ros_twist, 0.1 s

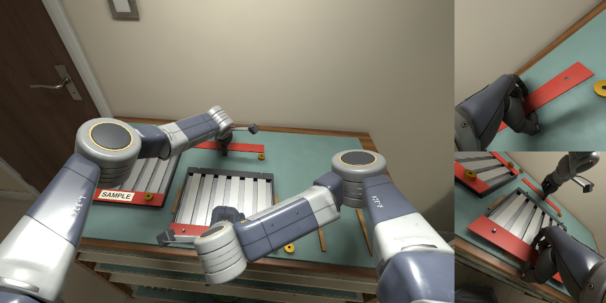R 352 -8 894, 0 2 -100, 98 -18 0, 22, tips 16 21 107, 17 71 108, 6 45 63, -10 43 56, -22 42 51. L 695 -53 871, 0 0 -100, -98 18 0, 32, tips 16 -15 108, 16 -80 110, 6 -44 74, -10 -40 66, -21 -39 60. Base. Camera 114 -7 1456, 69 -5 -72, -8 -100 0

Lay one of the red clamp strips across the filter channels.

right_twist: {linear: {x: 0.000, y: 0.000, z: 0.000}, angular: {x: 0.00, y: 0.00, z: 0.00}}
right_gripper: {position: 0.023}
right_thumb: {thumb_x: 0.000, thumb_y: -0.021, thumb_z: 0.001}
right_index: {index_x: 0.000, index_y: 0.020, index_z: 0.000}
right_middle: {middle_x: 0.000, middle_y: 0.000, middle_z: 0.000}
right_ring: {ring_x: 0.000, ring_y: 0.000, ring_z: 0.000}
right_little: {little_x: 0.000, little_y: 0.000, little_z: 0.000}
left_twist: {linear: {x: 0.000, y: 0.000, z: 0.000}, angular: {x: 0.00, y: 0.00, z: 0.00}}
left_gripper: {position: 0.025}
left_thumb: {thumb_x: 0.004, thumb_y: -0.012, thumb_z: 0.004}
left_index: {index_x: 0.000, index_y: 0.000, index_z: 0.000}
left_middle: {middle_x: 0.000, middle_y: 0.000, middle_z: 0.000}
left_ring: {ring_x: 0.000, ring_y: 0.000, ring_z: 0.000}
left_little: {little_x: 0.000, little_y: 0.000, little_z: 0.000}
cmd_vel: {linear: {x: 0.000, y: 0.000}, angular: {z: 0.00}}
